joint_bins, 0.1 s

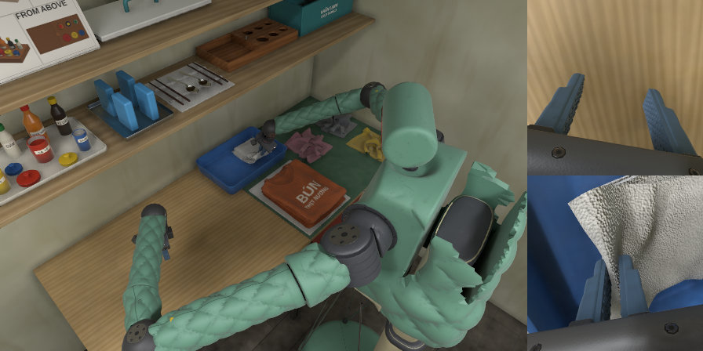R joints 69 53 -98 85 62 -52 -38, 869 -428 70, 33 -5 -94, 94 -12 33, 10. L joints 66 57 -82 103 74 -80 -77, 744 353 182, 0 -1 -100, 84 -54 0, 58. Torso joints 871. Base. Camera -68 810 1440, 42 -57 -71, -80 -60 0

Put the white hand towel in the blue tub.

127 128 127 128 130 128 127 13 128 128 128 128 128 128 128 134 129 128 128 128
